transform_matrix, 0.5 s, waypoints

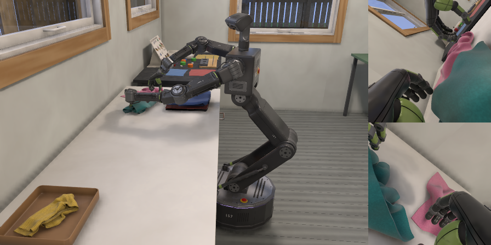R 606 24 890, 0 -14 -99, 100 -3 0, 42, tips 15 18 124, 21 76 125, 4 75 125, -13 76 122, -28 78 109. L 687 225 859, 46 -43 -77, -21 79 -57, 55, tips 15 -12 124, 21 -82 125, 4 -82 125, -13 -83 122, -28 -85 109. Base. Camera -325 2002 1534, 32 -87 -38, -94 -34 0
right matrix: 0.032 0.999 -0.005 0.606 0.990 -0.032 -0.139 0.024 -0.139 0.000 -0.990 0.890; gripper: 0.042; thumb: 0.015 0.018 0.124; index: 0.021 0.076 0.125; middle: 0.004 0.075 0.125; ring: -0.013 0.076 0.122; little: -0.028 0.078 0.109
left matrix: -0.863 -0.209 0.460 0.687 -0.424 0.795 -0.435 0.225 -0.275 -0.570 -0.774 0.859; gripper: 0.055; thumb: 0.015 -0.012 0.124; index: 0.021 -0.082 0.125; middle: 0.004 -0.082 0.125; ring: -0.013 -0.083 0.122; little: -0.028 -0.085 0.109
base: 0.000 0.000 0.000

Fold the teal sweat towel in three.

right matrix: 0.032 0.999 -0.005 0.607 0.990 -0.032 -0.139 0.024 -0.139 -0.001 -0.990 0.890; ring: -0.013 0.076 0.121
left matrix: -0.864 -0.210 0.458 0.688 -0.423 0.795 -0.434 0.224 -0.274 -0.569 -0.776 0.853; gripper: 0.053; thumb: 0.015 -0.014 0.124; index: 0.021 -0.079 0.125; middle: 0.004 -0.079 0.125; ring: -0.013 -0.081 0.122; little: -0.028 -0.083 0.109
